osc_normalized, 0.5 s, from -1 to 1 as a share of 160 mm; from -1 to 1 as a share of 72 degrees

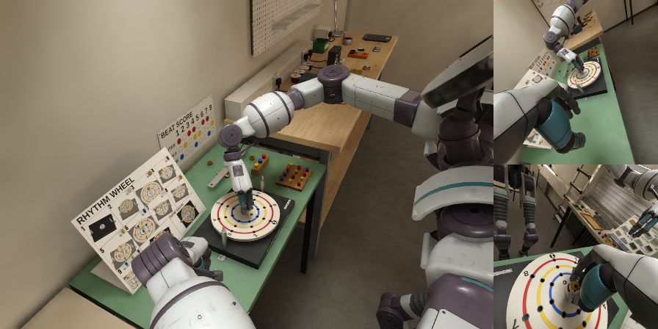R 682 -6 102, 0 -2 -100, -61 79 -1, 16, tips 22 41 152, 34 79 154, 9 76 154. L 598 388 215, 1 0 -100, -42 91 0, 42, tips 22 -27 153, 34 -89 154, 9 -89 154. Base. Camera 246 748 923, 39 -70 -60, -89 -46 -4

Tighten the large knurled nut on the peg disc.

[-0.013, -0.017, -0.008, -0.007, 0.000, -0.561, 0.98, -0.001, -0.026, 0.013, 0.001, 0.011, 0.006, -0.003, 0.010, 0.006, 0.000, 0.000, 0.000, 0.000, 0.000, 0.000, 0.29, 0.000, 0.000, 0.000, 0.000, 0.000, 0.000, 0.000, 0.000, 0.000, 0.000, 0.000, 0.000]
